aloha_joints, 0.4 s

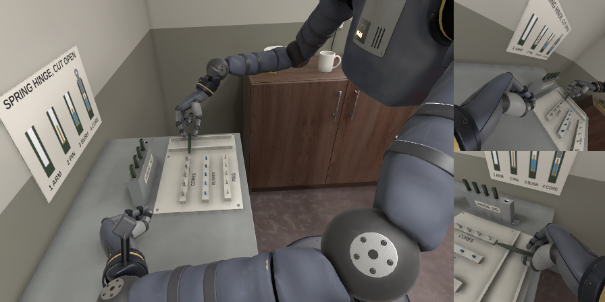R joints 8 43 -21 102 55 -47 28, 517 -222 34, -1 50 -87, 100 3 1, 8, tips 15 30 125, 15 63 126, 6 44 74, -10 41 66, -21 39 59. L joints 44 30 -51 46 135 -63 -26, 592 139 67, -37 -86 -34, -92 40 0, 0, tips 14 -40 124, 22 -49 125, 4 -49 125, -12 -51 122, -28 -53 110. Torso joints 790. Base. Camera 436 547 499, -4 -81 -58, -100 7 -3
[0.763, 0.523, -0.889, 0.795, 2.362, -1.105, -0.457, 0.00, 0.014, -0.040, 0.124, 0.022, -0.049, 0.125, 0.004, -0.049, 0.125, -0.012, -0.051, 0.122, -0.028, -0.053, 0.110, 0.142, 0.749, -0.361, 1.778, 0.952, -0.825, 0.481, 0.08, 0.015, 0.030, 0.125, 0.015, 0.063, 0.126, 0.006, 0.044, 0.074, -0.010, 0.041, 0.066, -0.021, 0.039, 0.059, 0.790, 0.000, 0.000, 0.000]

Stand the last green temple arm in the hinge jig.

[0.763, 0.523, -0.888, 0.795, 2.362, -1.105, -0.457, 0.00, 0.015, -0.043, 0.123, 0.022, -0.051, 0.125, 0.004, -0.049, 0.124, -0.012, -0.051, 0.122, -0.027, -0.054, 0.110, 0.137, 0.738, -0.369, 1.749, 0.954, -0.799, 0.457, 0.09, 0.015, 0.030, 0.125, 0.015, 0.063, 0.126, 0.006, 0.044, 0.075, -0.010, 0.041, 0.066, -0.021, 0.039, 0.059, 0.790, 0.000, 0.000, 0.000]
